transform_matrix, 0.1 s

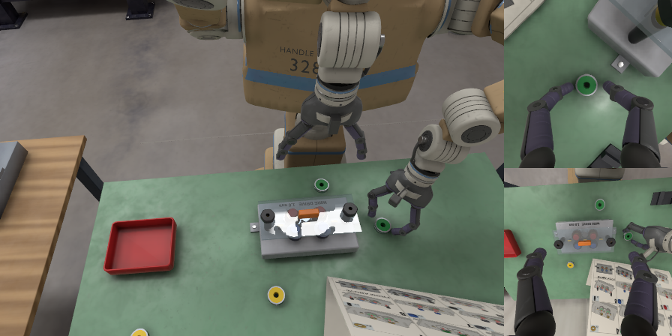R 343 -50 251, 0 0 -100, 0 100 0, 126, tips 0 -74 146, 0 74 147. L 372 124 25, 22 -22 -95, -70 -71 0, 46, tips 0 32 146, 0 -31 147. Base. Camera 702 -147 731, -56 -5 -82, -3 100 -5
right matrix: -1.000 0.000 -0.002 0.343 0.000 1.000 -0.002 -0.050 0.002 -0.002 -1.000 0.251; gripper: 0.126; thumb: 0.000 -0.074 0.146; index: 0.000 0.074 0.147
left matrix: 0.679 -0.702 0.215 0.372 -0.668 -0.713 -0.215 0.124 0.304 0.003 -0.953 0.025; gripper: 0.046; thumb: 0.000 0.032 0.146; index: 0.000 -0.031 0.147
base: 0.000 0.000 0.000

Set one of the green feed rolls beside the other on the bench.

right matrix: -1.000 0.000 -0.003 0.343 0.000 1.000 -0.002 -0.050 0.003 -0.002 -1.000 0.251
left matrix: 0.679 -0.702 0.216 0.372 -0.667 -0.712 -0.217 0.125 0.306 0.003 -0.952 0.017; gripper: 0.040; thumb: 0.000 0.027 0.146; index: 0.000 -0.026 0.147
